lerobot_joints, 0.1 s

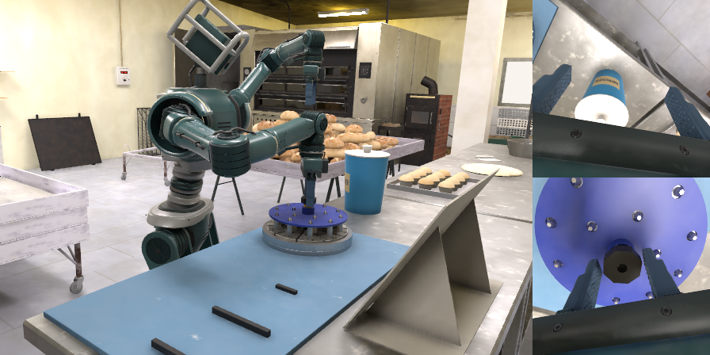R joints 80 49 -73 114 -92 100 -128, 413 -192 127, 0 1 -100, -20 98 1, 49. L joints 155 45 -121 104 135 -100 51, 356 217 375, 0 0 -100, 0 100 0, 110. Torso joints 478. Base. Camera 540 -1359 436, -20 96 -21, 98 21 3
{"right_j1.pos": 79.8, "right_j2.pos": 48.9, "right_j3.pos": -73.5, "right_j4.pos": 114.1, "right_j5.pos": -92.4, "right_j6.pos": 100.3, "right_j7.pos": -127.8, "right_grip.pos": 45, "left_j1.pos": 154.7, "left_j2.pos": 44.8, "left_j3.pos": -120.6, "left_j4.pos": 103.8, "left_j5.pos": 135.4, "left_j6.pos": -99.6, "left_j7.pos": 50.7, "left_grip.pos": 100, "t1.pos": 478.0, "forward.pos": 0.0, "left.pos": 0.0, "turn_left.pos": 0.0}

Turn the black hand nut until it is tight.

{"right_j1.pos": 79.8, "right_j2.pos": 48.9, "right_j3.pos": -73.4, "right_j4.pos": 113.9, "right_j5.pos": -92.3, "right_j6.pos": 100.4, "right_j7.pos": -148.3, "right_grip.pos": 45, "left_j1.pos": 154.7, "left_j2.pos": 44.8, "left_j3.pos": -120.6, "left_j4.pos": 103.9, "left_j5.pos": 135.4, "left_j6.pos": -99.6, "left_j7.pos": 50.7, "left_grip.pos": 100, "t1.pos": 478.0, "forward.pos": 0.0, "left.pos": 0.0, "turn_left.pos": 0.0}
